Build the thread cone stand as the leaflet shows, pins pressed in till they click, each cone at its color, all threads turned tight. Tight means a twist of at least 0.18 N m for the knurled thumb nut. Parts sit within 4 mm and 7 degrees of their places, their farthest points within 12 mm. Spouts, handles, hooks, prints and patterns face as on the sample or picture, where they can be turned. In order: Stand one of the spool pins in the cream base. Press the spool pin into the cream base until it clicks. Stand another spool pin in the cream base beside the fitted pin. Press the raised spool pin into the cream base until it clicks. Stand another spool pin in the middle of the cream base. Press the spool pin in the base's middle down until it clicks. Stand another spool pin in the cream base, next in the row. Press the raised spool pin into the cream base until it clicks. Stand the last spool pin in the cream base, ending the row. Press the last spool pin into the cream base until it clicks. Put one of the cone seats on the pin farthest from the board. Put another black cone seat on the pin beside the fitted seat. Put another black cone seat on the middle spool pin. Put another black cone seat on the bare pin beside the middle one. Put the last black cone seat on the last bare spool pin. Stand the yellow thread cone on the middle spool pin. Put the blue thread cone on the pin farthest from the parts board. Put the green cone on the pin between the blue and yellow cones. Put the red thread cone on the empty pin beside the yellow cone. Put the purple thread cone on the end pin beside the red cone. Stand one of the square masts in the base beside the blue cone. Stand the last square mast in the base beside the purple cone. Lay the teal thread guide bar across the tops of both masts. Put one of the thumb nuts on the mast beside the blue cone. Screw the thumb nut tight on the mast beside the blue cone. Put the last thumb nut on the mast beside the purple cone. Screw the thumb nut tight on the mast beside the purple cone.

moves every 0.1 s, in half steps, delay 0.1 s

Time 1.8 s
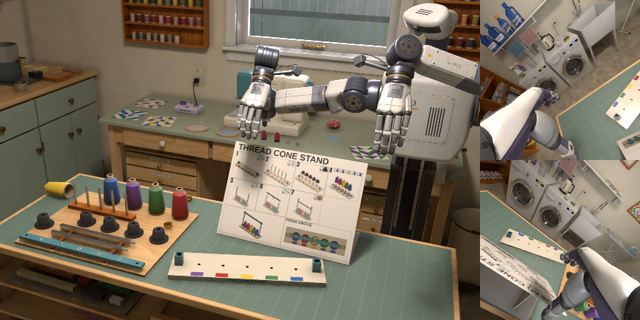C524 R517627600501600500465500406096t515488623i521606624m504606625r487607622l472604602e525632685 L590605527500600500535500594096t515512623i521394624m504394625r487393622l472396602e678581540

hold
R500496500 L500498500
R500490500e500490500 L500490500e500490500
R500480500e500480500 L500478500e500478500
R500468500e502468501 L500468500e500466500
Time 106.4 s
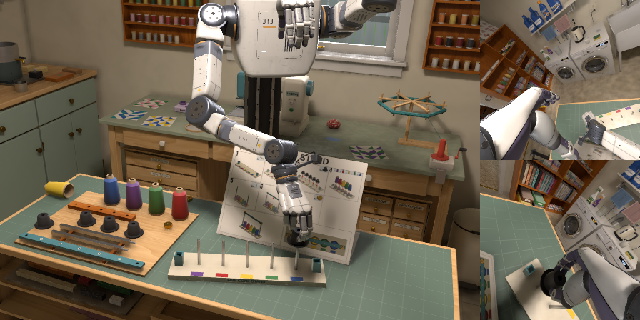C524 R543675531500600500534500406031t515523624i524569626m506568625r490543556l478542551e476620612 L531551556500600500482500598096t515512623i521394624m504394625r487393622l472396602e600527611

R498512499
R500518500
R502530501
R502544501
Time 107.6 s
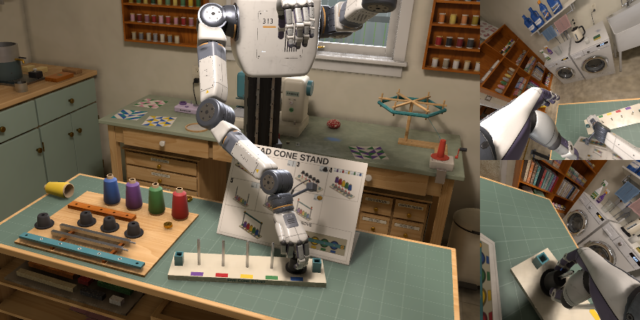C524 R544698531504600500534499406031t515523624i524569626m506568625r490543556l478542551e484622614 L531551556500600500482500598096t515512623i521394624m504394625r487393622l472396602e600527611

R500502500
hold
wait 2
R500500500t501511498i499493498m500496499
Rt500504500i500498500m500499500
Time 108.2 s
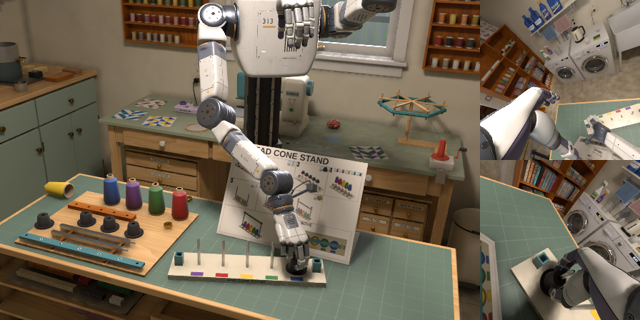C524 R544698531504600500534499406031t516523624i524569626m506568625r490543556l478542551e484622614 L531551556500600500482500598096t515512623i521394624m504394625r487393622l472396602e600527611

Rt500499500i500501500m500501500
R500496500t500497500i500503500m500503500
R500482500t500495500i500505500m500505500
R500462500t500492500i500509500m500509500r500498504l500498503
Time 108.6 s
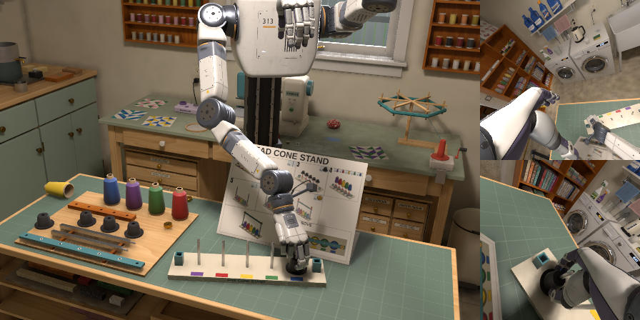C524 R544697531504600500534499406036t515520624i524572626m506571625r490543556l478542551e484622614 L531551556500600500482500598096t515512623i521394624m504394625r487393622l472396602e600527611

R497434501500502500500t500495500i500506500m500507500r500499504l501497505
R491412503500506500500i500504500r500498507l500499503e456496495
R469406511502514501500t500498500i500502500m500503500l501499505
R444416521502522501500r500500503
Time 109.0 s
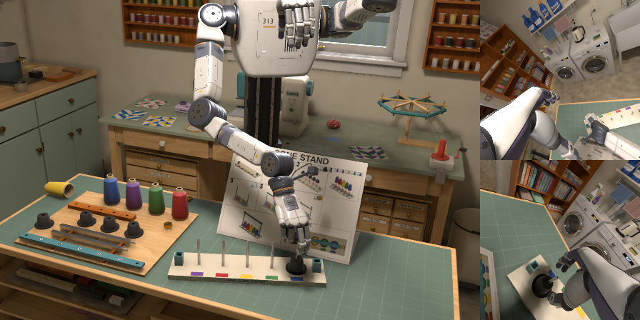C524 R542682531504600500531498405049t515515625i524579626m506579625r490540562l478540555e477622614 L531551556500600500482500598096t515512623i521394624m504394625r487393622l472396602e600527611

R421436530502528501500t500499500r500500502l501499504
R404452533502530501500r500500502
R398468536502528501500r500500502
R398480536502528501500
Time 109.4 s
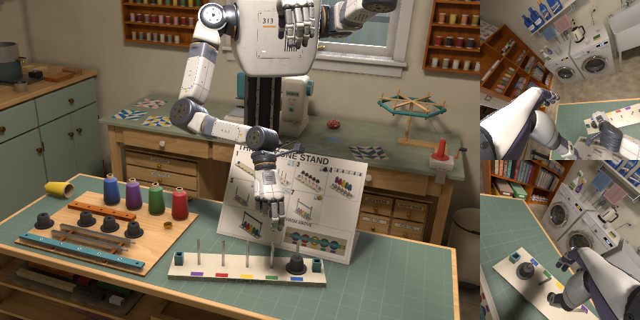C524 R525668538503600499511499401052t515513625i524580626m506580625r490540565l479539559e462624620 L531551556500600500482500598096t515512623i521394624m504394625r487393622l472396602e600527611

R395488537502528501500e425504542
R393494536502526501500e424498544
R394500538502526501500e429496547
R397504538502526501500
